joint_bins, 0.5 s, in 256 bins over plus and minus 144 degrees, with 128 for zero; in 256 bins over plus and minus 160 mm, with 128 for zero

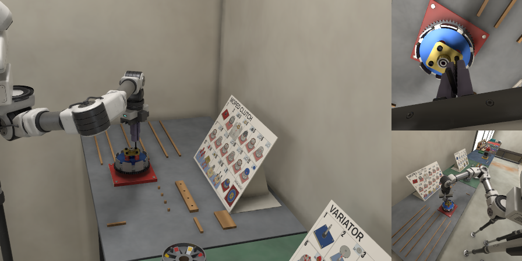R joints 56 105 -82 120 -73 89 -66, 644 45 143, 0 0 -100, 76 66 0, 4. Torso joints 645. Base. Camera 347 -1602 903, 28 87 -40, 95 -30 3

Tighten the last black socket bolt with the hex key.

128 131 126 128 130 125 182 0 128 128 128 128
